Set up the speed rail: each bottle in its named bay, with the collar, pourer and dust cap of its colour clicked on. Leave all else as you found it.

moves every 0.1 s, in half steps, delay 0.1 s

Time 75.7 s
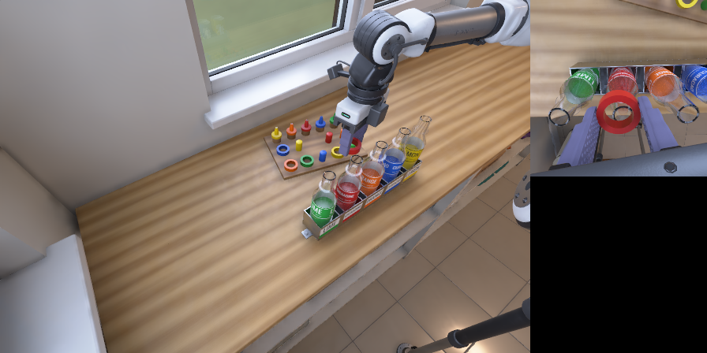C549 R540603359500600500572500570043e628550376

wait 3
R506502492
R516506484
R521510481
R520514483
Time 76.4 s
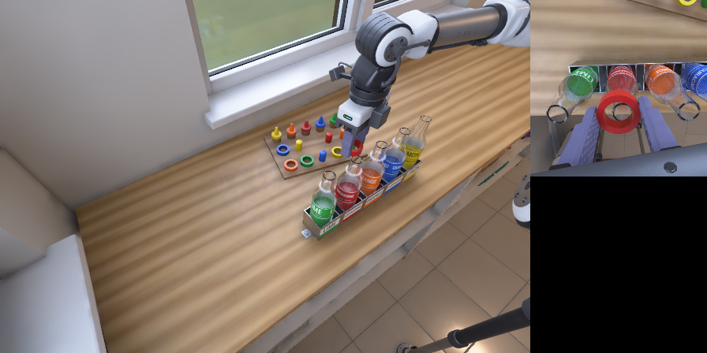C549 R542604357500600500571500570043e630550375

R512516489
R504518495
R500518500
R500516500
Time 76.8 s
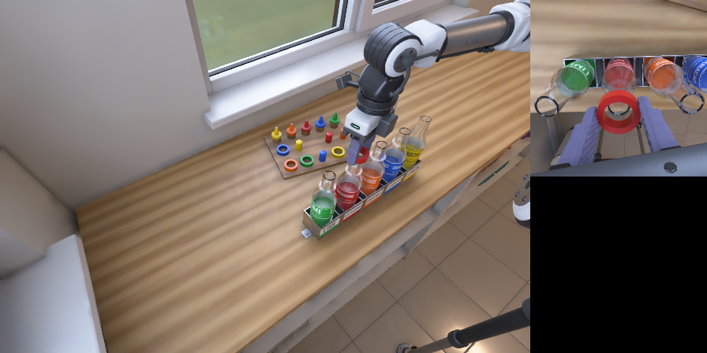C549 R544608355500600500572500570043e631552375

R500510500
hold
hold
R500500500
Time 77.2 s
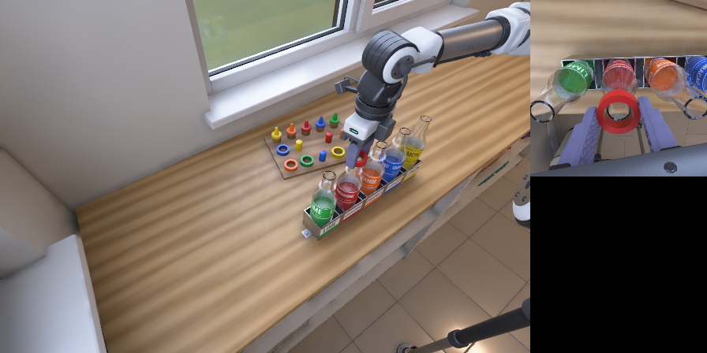C549 R544610355500600500571500570043e631552375

R500502500
R500510500
R500518500
R500528500
R501534498
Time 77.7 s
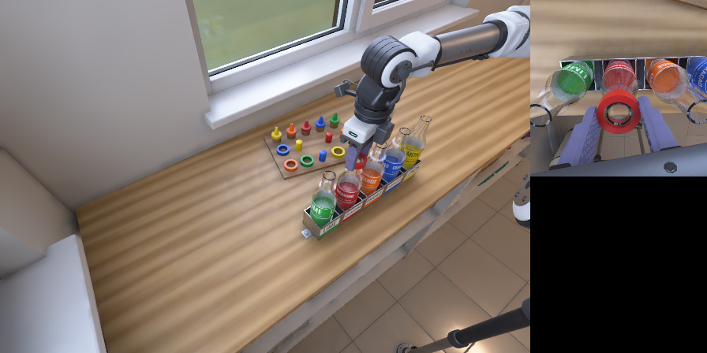C549 R544613355500600500572500570043e631554375

R500530500
R500520500500500500510
R500510500
hold
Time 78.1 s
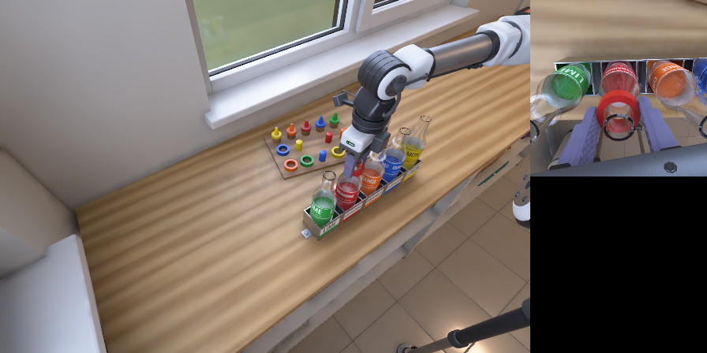C549 R544617355500600500571500570047e631556376

hold
hold
hold
R500486500
R499470502
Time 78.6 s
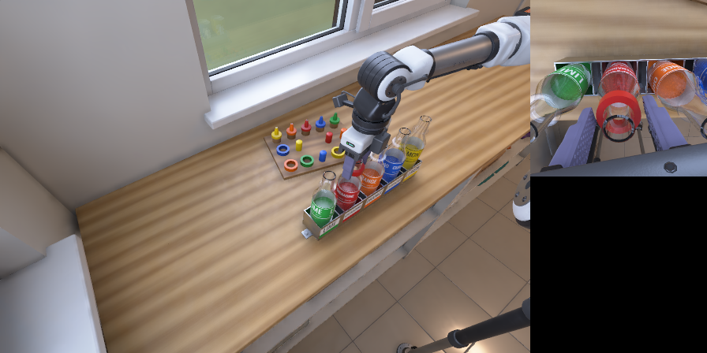C549 R544618355500600500571500570053e631556376

R496454505
R493454512
R481478529
R468510548
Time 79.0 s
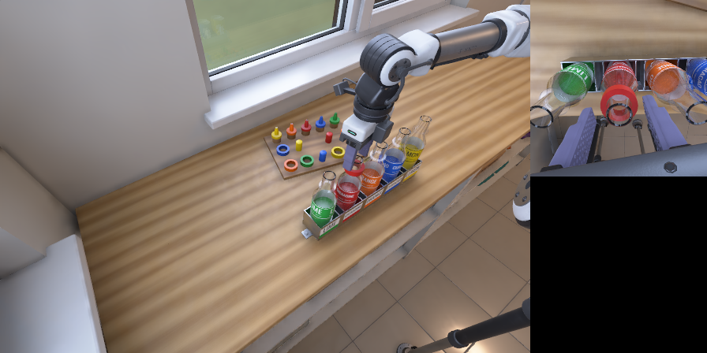C549 R543609357500600500572500570053e630552376

R456534565
R450544576
R449548580
R448548581
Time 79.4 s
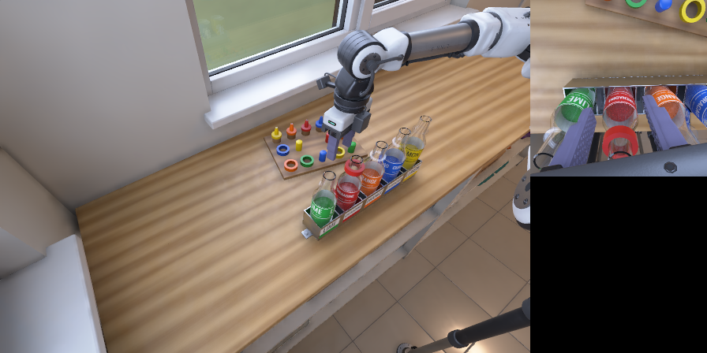C549 R534616371500600499571500570053e622557380

R448548581
R446548580
R446548580
R446548580503500500500
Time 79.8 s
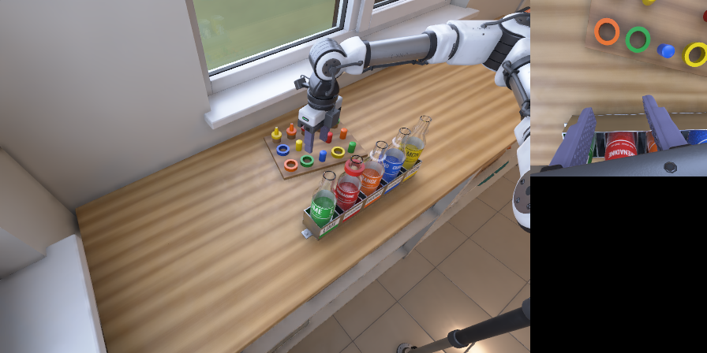C549 R523626388500600499572500570053e611563384

R448548581
R446546580
R449546577
R453542573
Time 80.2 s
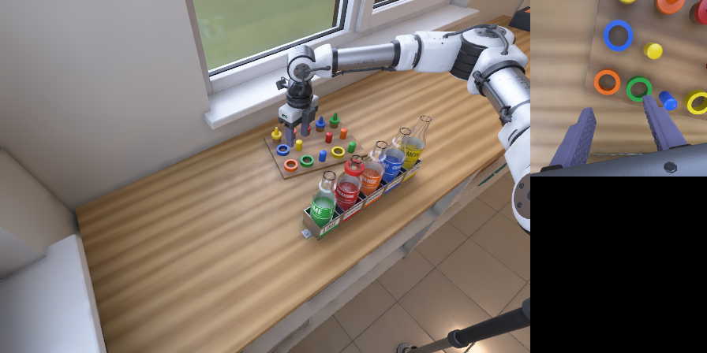C549 R512635404501600499572500570053e598569387

R464532556
R475520536
R489510517
hold
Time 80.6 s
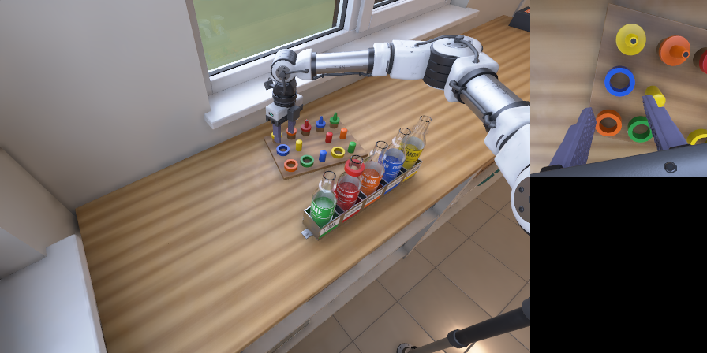C549 R505641414500600499572500570053e590572387

hold
hold
hold
R499516504
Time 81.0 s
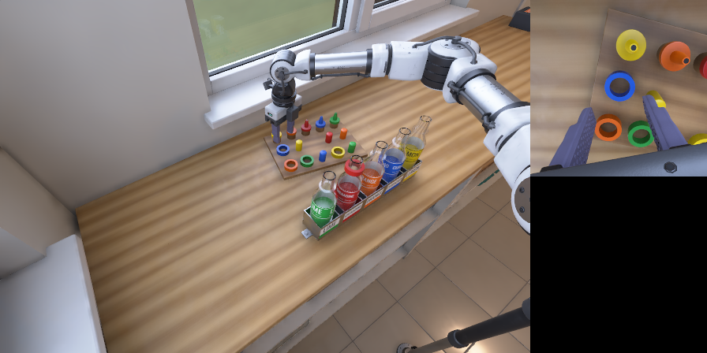C549 R505641415500600500572500570053e590572387

R498536509
R499558507
R500568503
R501564498
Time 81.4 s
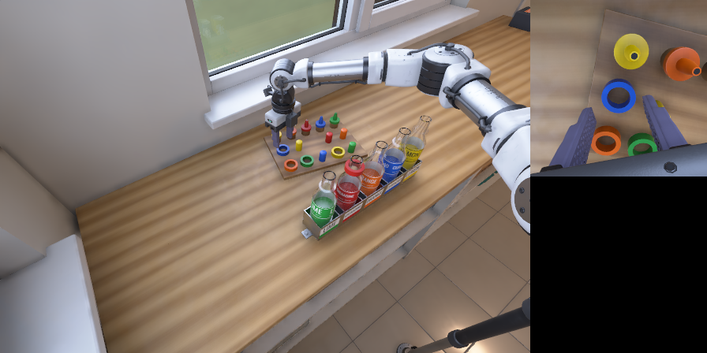C549 R505652416500600500572500570053e589577387

R500548500502500501460
R502528501502500501460
R500512500500500500460
R500502500
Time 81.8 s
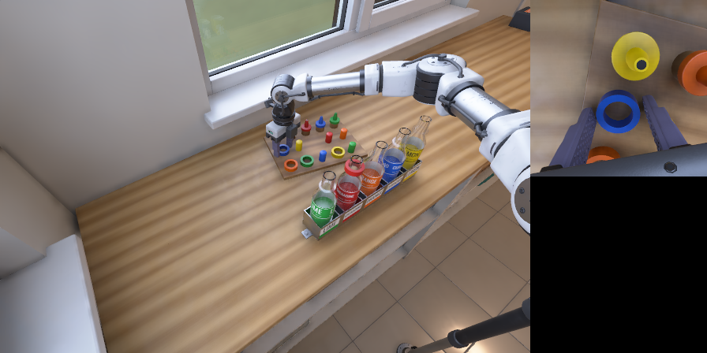C549 R505659416500600500572500570049e588581386

R500500500500500500460
R500500500500500500490
R500500500500500500490
R500500500500500500490
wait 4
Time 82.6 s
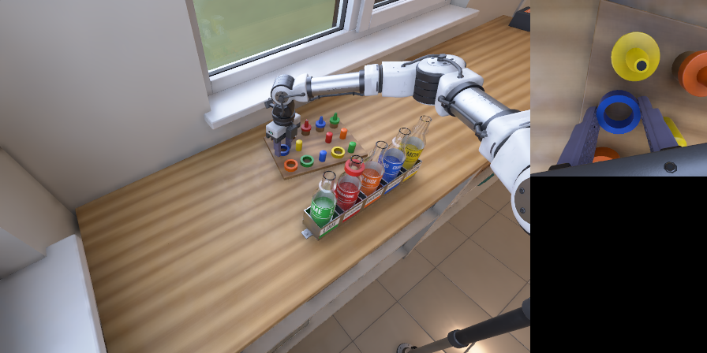C549 R505659416500600500572500570043e588581386

hold
R500482500
R500462500
R503432500
R509414495e519462503
R534414484
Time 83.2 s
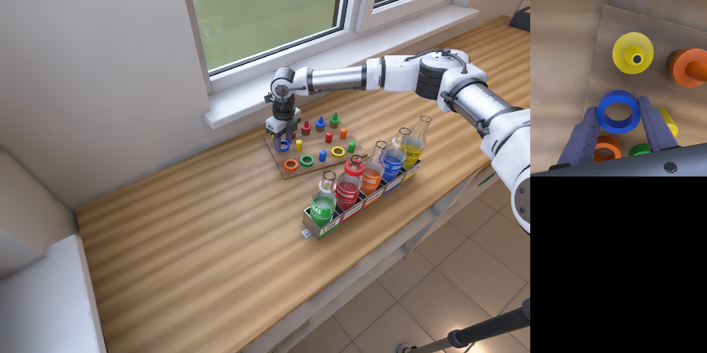C549 R506649416500600500572500570043e591575387

R561430470
R582440461
R588446456
R591448456498502499500
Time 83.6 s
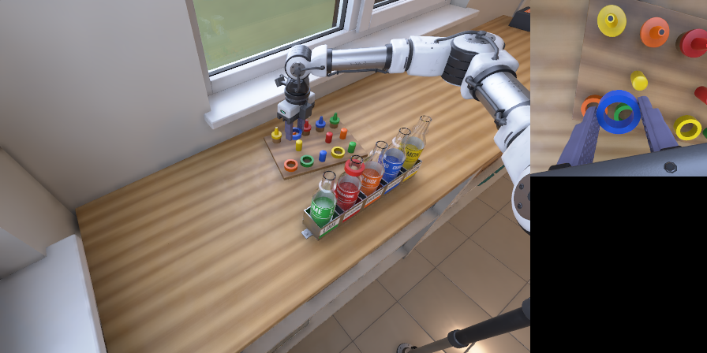C549 R519634409500600501572500570043e608567385

R593448457
R593448457
R593448457
R591448456497502500500
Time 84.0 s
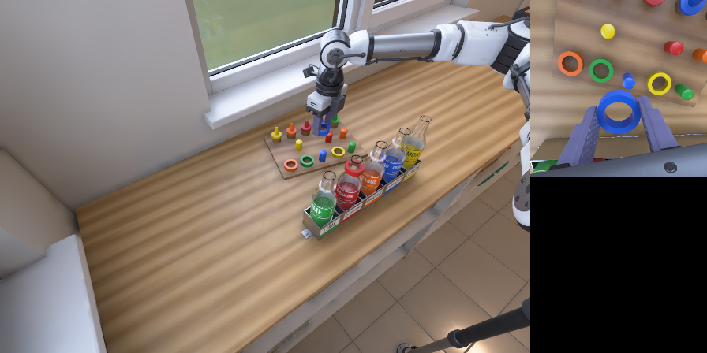C549 R538623400500600501572499569043e627560378

R591448456
R591448456
R593448457
R590448458
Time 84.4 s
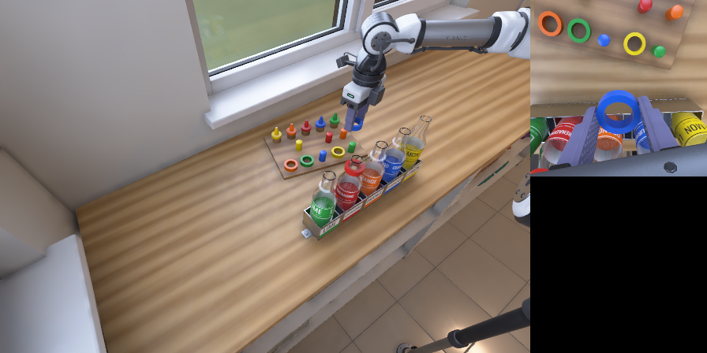C549 R557613391500600500573500569043e646555366

R584452461500502500500
R565464468
R544476479
R520488491
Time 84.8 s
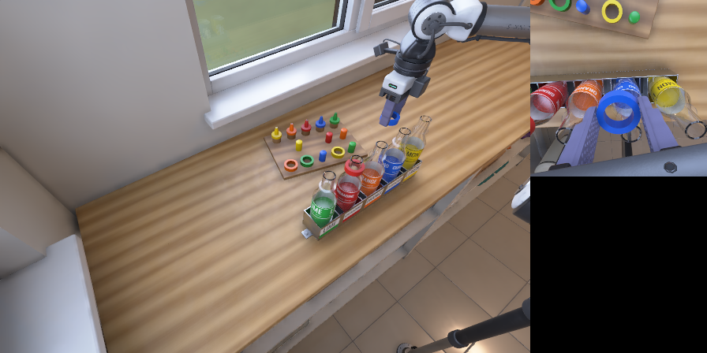C549 R572604383500600501573499568043e658552354

hold
hold
hold
R500500500
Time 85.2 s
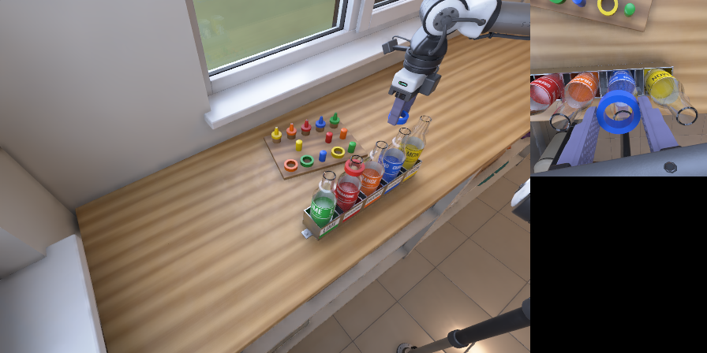C549 R574603383500600500573500568043e658552353

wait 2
R508502491
R515504482
R522508477
R523512475
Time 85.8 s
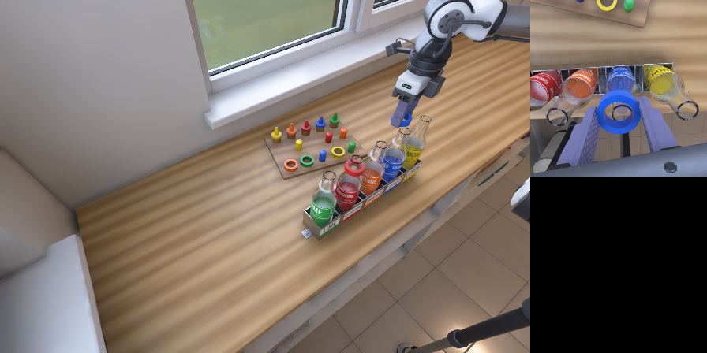C549 R576604380500600501573499568043e661553350

R517518483
R506520492
R501520498
R500518500
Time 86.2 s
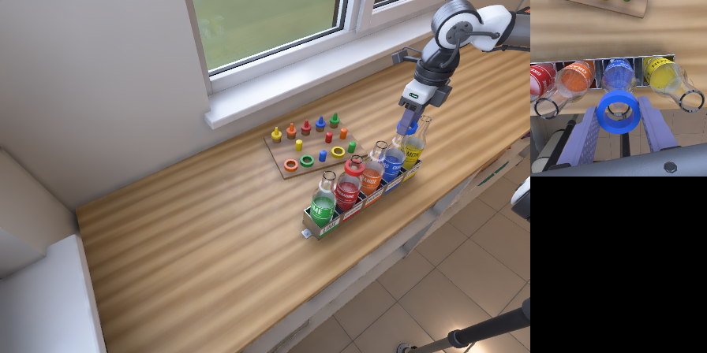C549 R578608377500600501573500568043e663555348

R500512500
hold
hold
hold
R500508500
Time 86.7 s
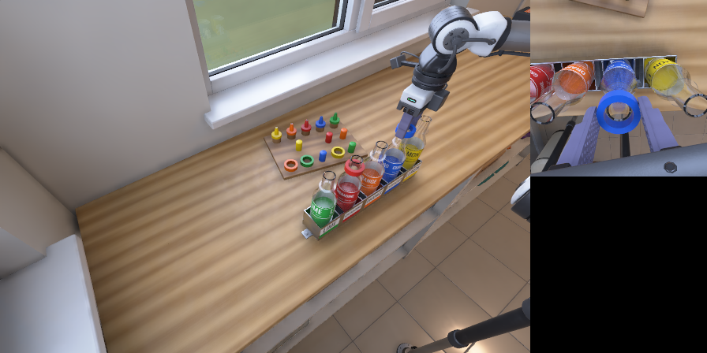C549 R578609377500600500573500568043e663556348

R500518500
R500530500
R500534500
R500530500
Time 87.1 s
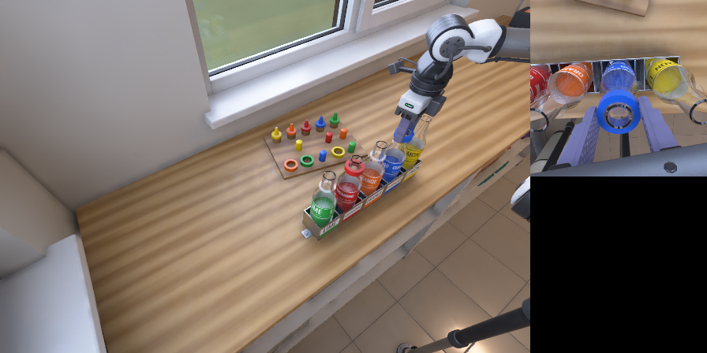C549 R578615377500600500573500568043e663558348

R500520500500500500510
R500510500
hold
hold
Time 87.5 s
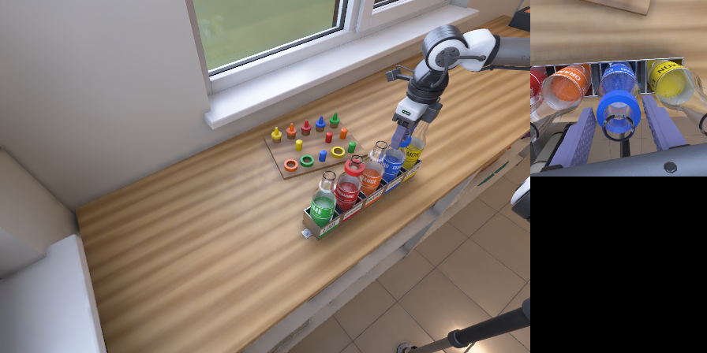C549 R578617377500600500573500568053e663560349

hold
hold
R500486500
R500470500
R499456502
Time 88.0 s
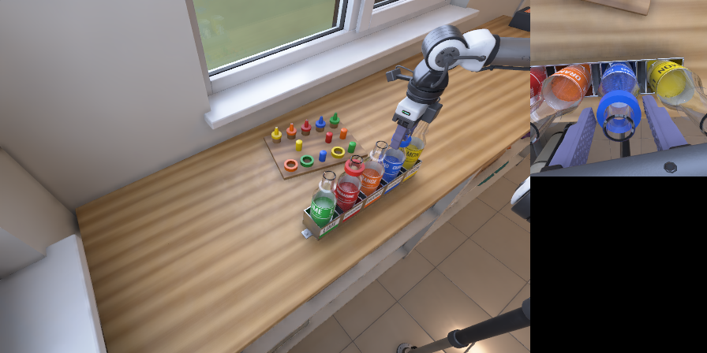C549 R578616377500600500573500568053e663558348

R494456508
R483482520500496500500
R472516534500494500500
R459546549500492500500
